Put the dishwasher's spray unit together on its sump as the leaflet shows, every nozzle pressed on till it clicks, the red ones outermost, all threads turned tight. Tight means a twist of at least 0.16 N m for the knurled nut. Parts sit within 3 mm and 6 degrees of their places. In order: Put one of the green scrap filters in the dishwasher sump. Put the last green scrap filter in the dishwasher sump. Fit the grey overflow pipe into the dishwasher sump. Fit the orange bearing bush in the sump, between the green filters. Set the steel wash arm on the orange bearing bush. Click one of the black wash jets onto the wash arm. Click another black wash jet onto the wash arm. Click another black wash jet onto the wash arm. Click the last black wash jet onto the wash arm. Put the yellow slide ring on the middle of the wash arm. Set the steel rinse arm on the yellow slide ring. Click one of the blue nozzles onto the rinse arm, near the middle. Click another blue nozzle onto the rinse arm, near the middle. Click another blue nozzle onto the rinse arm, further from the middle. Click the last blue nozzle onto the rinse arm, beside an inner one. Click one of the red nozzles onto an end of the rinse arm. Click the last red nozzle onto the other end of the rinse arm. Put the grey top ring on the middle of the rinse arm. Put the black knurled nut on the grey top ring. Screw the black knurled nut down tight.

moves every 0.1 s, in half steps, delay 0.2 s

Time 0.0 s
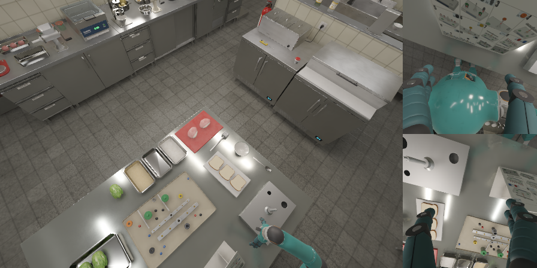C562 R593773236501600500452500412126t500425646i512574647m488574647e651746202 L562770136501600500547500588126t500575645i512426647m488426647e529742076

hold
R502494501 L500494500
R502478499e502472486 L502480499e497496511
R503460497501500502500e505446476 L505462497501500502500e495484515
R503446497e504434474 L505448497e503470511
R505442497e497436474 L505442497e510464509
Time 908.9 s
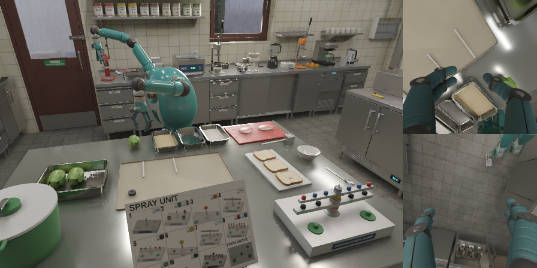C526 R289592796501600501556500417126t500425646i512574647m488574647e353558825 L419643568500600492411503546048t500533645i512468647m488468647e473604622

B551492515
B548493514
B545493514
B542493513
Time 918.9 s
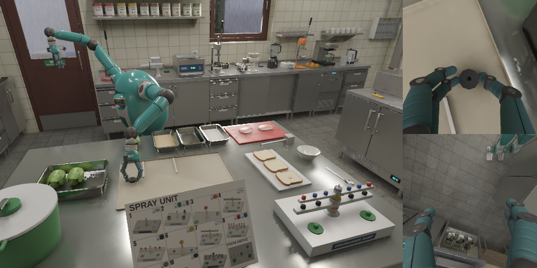C526 R227592744501600501567500425126t500425646i512574647m488574647e286558782 L411696524503588453402510514037t500525648i512468647m488474649e450611604

Lt500508498i500496500m500495499
Lt500501499i500501500m500498499
Lt500497500i500504500
Li500506500m500501499
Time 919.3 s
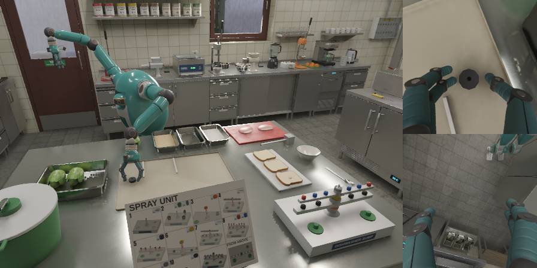C526 R227592744501600501567500425126t500425646i512574647m488574647e286558782 L411697524503588453402511514056t500537646i512460647m488467647e450611604

Lt500498500i500506500
hold
hold
hold
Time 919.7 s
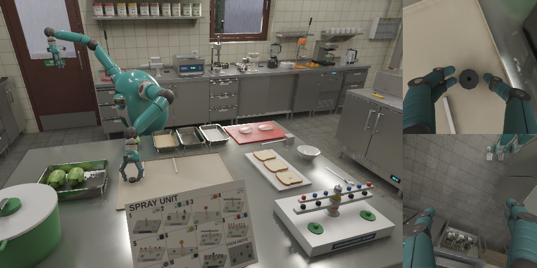C526 R227592744501600501567500425126t500425646i512574647m488574647e286558782 L411697524503588453402511514050t500534646i512465647m488468646e450611604

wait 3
L500476500m500499500
L502454500504500500500
L502458498518498501500
L502476498530496502500
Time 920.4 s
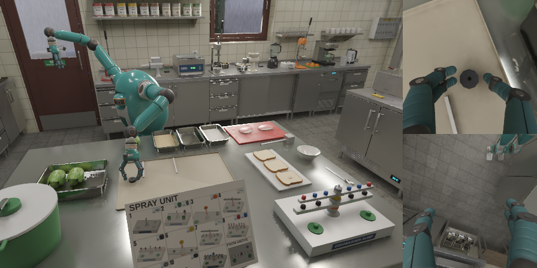C526 R227592744501600501567500425126t500425646i512574647m488574647e286558782 L411695524503588453402511514048t500533646i512468647m488468646e450610604

L500486498536496504500
L500488500538496504500
L500496502536498504500
L500506502534498502500
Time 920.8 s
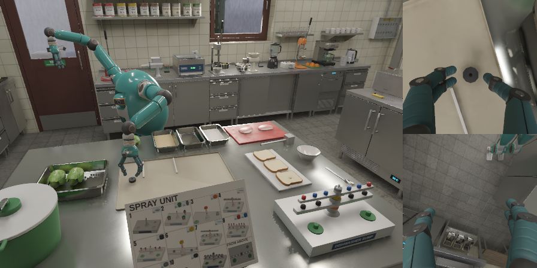C526 R227592744501600501567500425126t500425646i512574647m488574647e286558782 L411688524502596474401505513049t500533646i512468647m488467646e447611602

L500510500530496502500
L500510500522496501500
L500506500510498499500
hold
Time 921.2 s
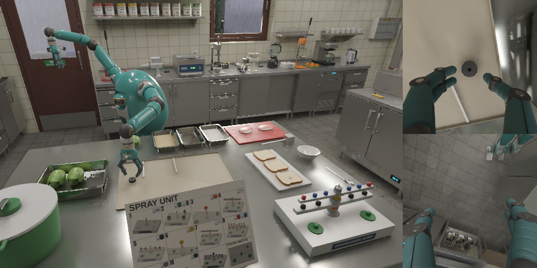C526 R227592744501600501567500425126t500425646i512574647m488574647e286558782 L411689524500600497401500512049t500533646i512468647m488467646e437620596

L502500500500500500500
hold
hold
L500512496
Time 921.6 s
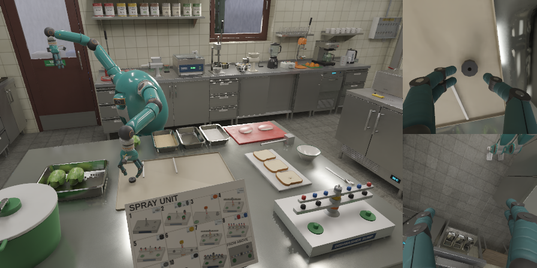C526 R227592744501600501567500425126t500425646i512574647m488574647e286558782 L411689524500600500401500511049t500533646i512468647m488467646e433622595

L500526494
L500536496
L500536498
L500528500
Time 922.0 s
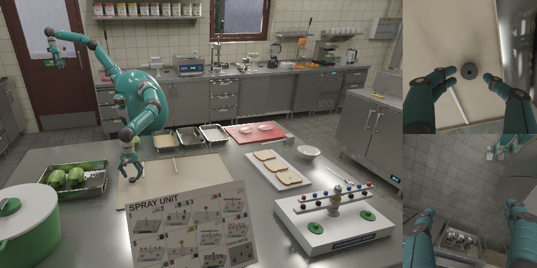C526 R227592744501600501567500425126t500425646i512574647m488574647e286558782 L411693524500600500401500512049t500533646i512468647m488467646e432623595

L502518500
hold
Li500499500
L498506500
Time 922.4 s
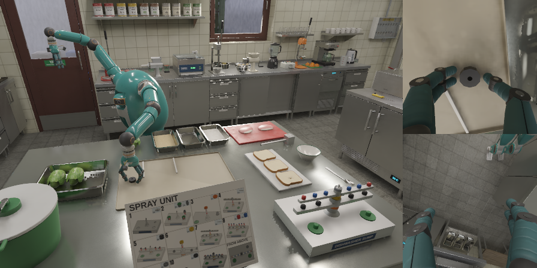C526 R227592744501600501567500425126t500425646i512574647m488574647e286558782 L411697524500600500401500511048t500533646i512468646m488468646e431626595

Lm500500501
L500504500t500495500i500503501m500504501
L498500500i500504501
L498496500t500495500i500504500m500505500
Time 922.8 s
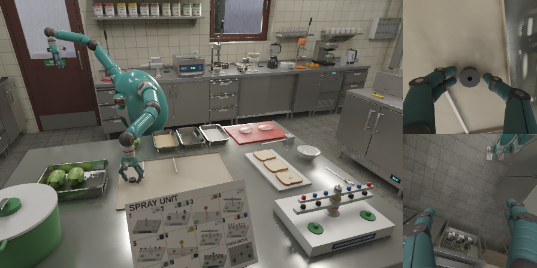C526 R227592744501600501567500425126t500425646i512574647m488574647e286558782 L411697524500600500401500511048t500533646i512468646m488467646e431626595

Lt500495500i500505500m500505500
Lt500494500i500505500m500506500
Lt500494500i500505500m500505500
Lt500494500i500505500m500505500
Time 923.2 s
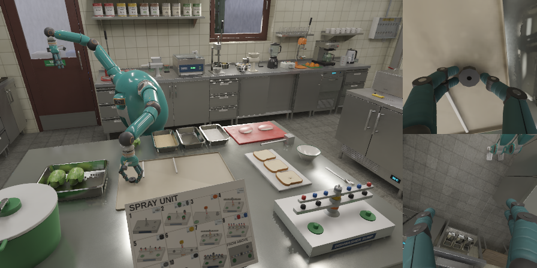C526 R227592744501600501567500425126t500425646i512574647m488574647e286558782 L411697524500600500401500512037t500527646i512473647m488473647e431626595

Lt500499500i500505500m500502500
Lt500497499i500502499m500503499
L500498502t500491497i500505498m500506498
L500490502t500486495i500508497m500510497
L500478500t500485495i500509497m500510497
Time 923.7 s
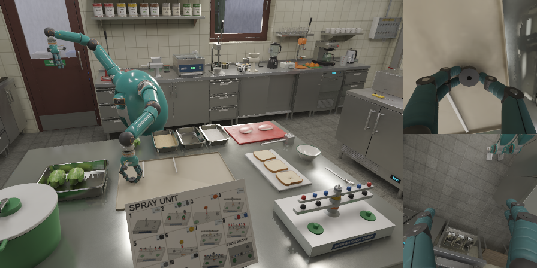C526 R227592744501600501567500425126t500425646i512574647m488574647e286558782 L411697524500600500401500511031t500524646i512477647m488476647e431626595

L500462498i500510497m500511497
L500446500
L500426504
L500408506
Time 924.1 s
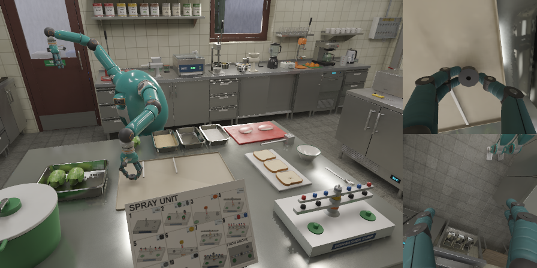C526 R227592744501600501567500425126t500425646i512574647m488574647e286558782 L411691524500600500401500511028t500522645i512477646m488476647e432624595

L500400506
L498402508
L500402508
L500402508
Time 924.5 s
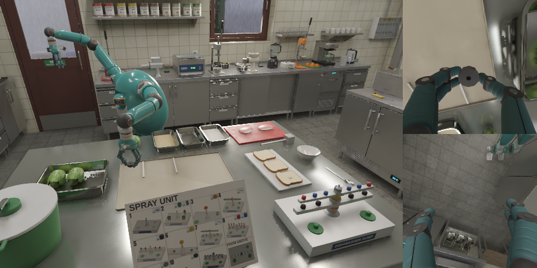C526 R227592744501600501567500425126t500425646i512574647m488574647e286558782 L411671525500600500401500511028t500522645i512477646m488476647e434615596

L500402508
L500402508
L500402506
L498410506
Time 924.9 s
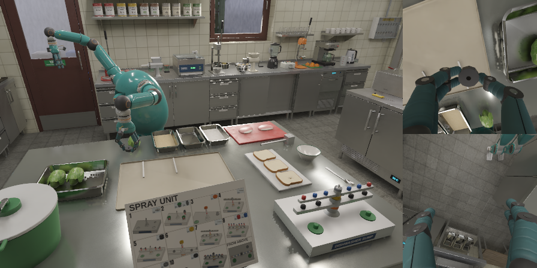C526 R227592744501600501567500425126t500425646i512574647m488574647e286558782 L411650526500600500401500511028t500522645i512477646m488476647e433607596

L498444506
hold
hold
hold
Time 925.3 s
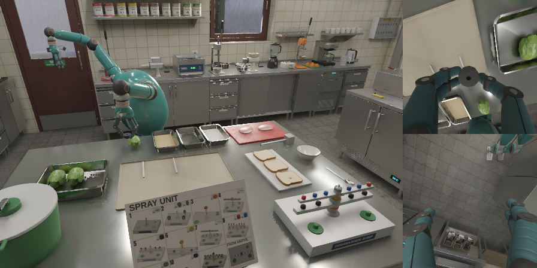C526 R227592744501600501567500425126t500425646i512574647m488574647e286558782 L411634528500600500401500511028t500522645i512477646m488476647e428601596

hold
B498500499
B495500498
B490501497
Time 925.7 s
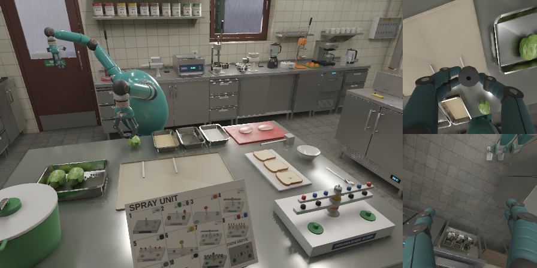C526 R227592744501600501567500425126t500425646i512574647m488574647e286558782 L411634527500600500401500511028t500522645i512477646m488476647e428601596

B486501495
B483502493
B479502492
B475502491
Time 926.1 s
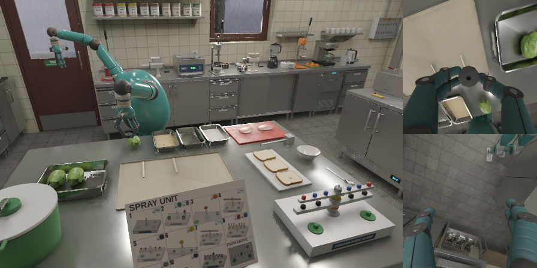C526 R231592749501600501566500425126t500425646i512574647m488574647e289558785 L412635530500600500401500512028t500522645i512477646m488476647e429601598

B471502490
B468503488
B465503487
B461503485
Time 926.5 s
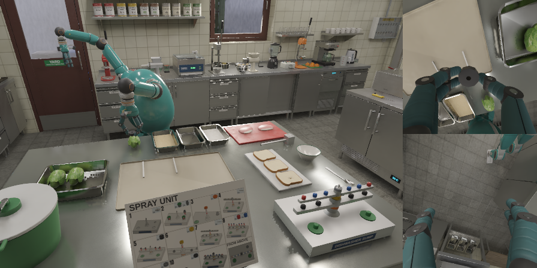C526 R241592759501600501563500423126t500425646i512574647m488574647e300558794 L415635536500600500401500515028t500522645i512477646m488476647e434601603

B458504484
B454504483
B451505482
L502498500 B448505481
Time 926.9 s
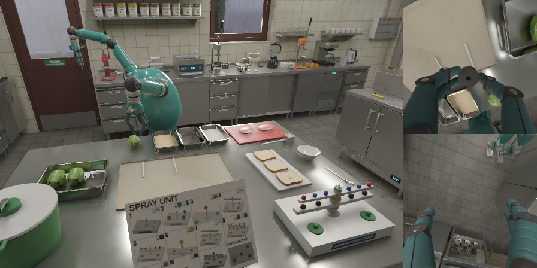C526 R257592776501600501560500420126t500425646i512574647m488574647e316558807 L421635544500600500402500520028t500522645i512477646m488476647e442601610

B446505480
B443505479
B441506478
B438506477
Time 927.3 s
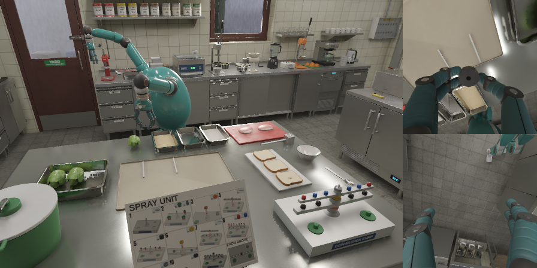C526 R279592796501600501555500417126t500425646i512574647m488574647e339558823 L429634555500600500403500525028t500522645i512477646m488476647e454601619

B436506476
B434507475
B432507474
B430507474
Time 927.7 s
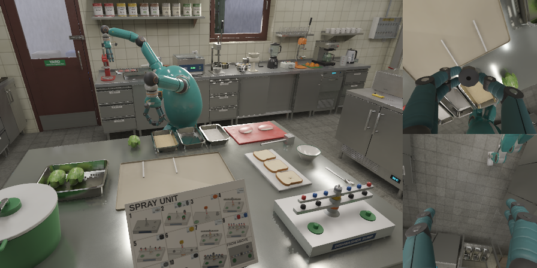C526 R303592816501600500550500413126t500425646i512574647m488574647e368558841 L438634566500600500405500531028t500522645i512477646m488476647e468601630

B428507474
B427507473
B427507472
B426508472
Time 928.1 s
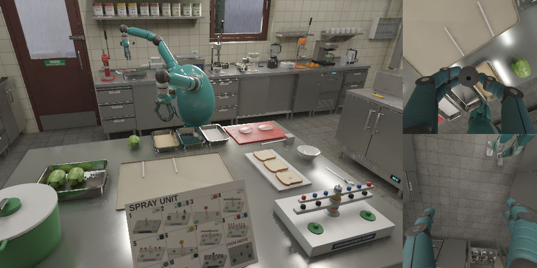C526 R339592842501600500542500409126t500425646i512574647m488574647e402558859 L452634581500600500408500540028t500522645i512477646m488476647e485601640

B425508472
B424508472
B424507472
B424507472
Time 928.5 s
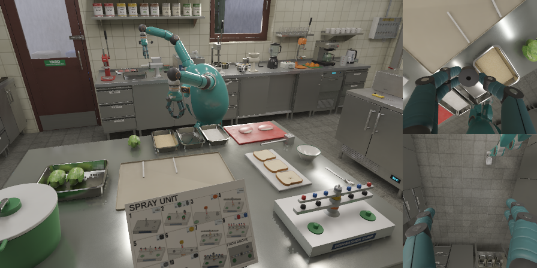C526 R376592863501600500534500406126t500425646i512574647m488574647e440558875 L466634594500600500412500547028t500522645i512477646m488476647e504601650

B424508472
B424508472
B425508472
B426508472
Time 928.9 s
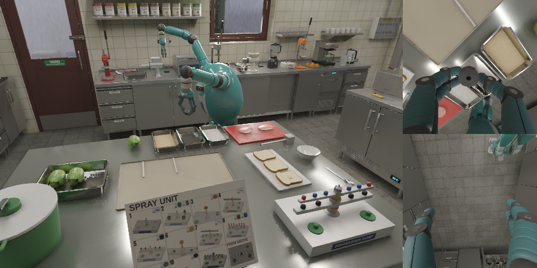C526 R410592880501600500527500404126t500425646i512574647m488574647e480558888 L480634604500600500416500554028t500522645i512477646m488476647e525601658

B426507472
B427507473
B429507474
B431507474
